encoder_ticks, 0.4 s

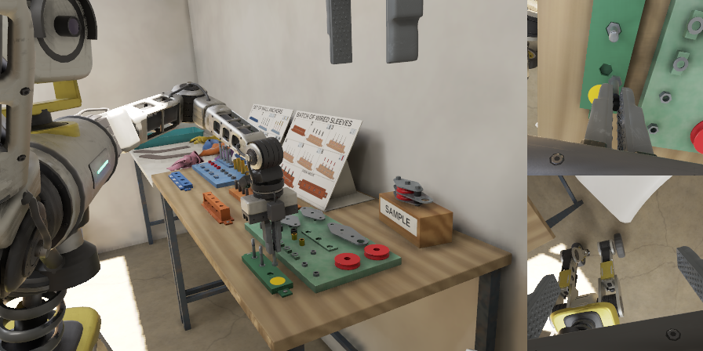R joints -22 147 49 77 -40 107 -148, 397 -243 1310, 0 0 -100, 0 -100 0, 110. L joints 104 53 -119 118 -91 71 -14, 380 214 917, 0 1 -100, 98 20 1, 7. Torso joints 432. Base. Camera 244 -584 1308, 15 95 -27, 98 -18 -9
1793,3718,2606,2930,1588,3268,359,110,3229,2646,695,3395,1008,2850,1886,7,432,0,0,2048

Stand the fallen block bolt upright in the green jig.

1793,3718,2606,2929,1587,3268,359,110,3219,2653,679,3415,990,2836,1907,0,432,0,0,2048
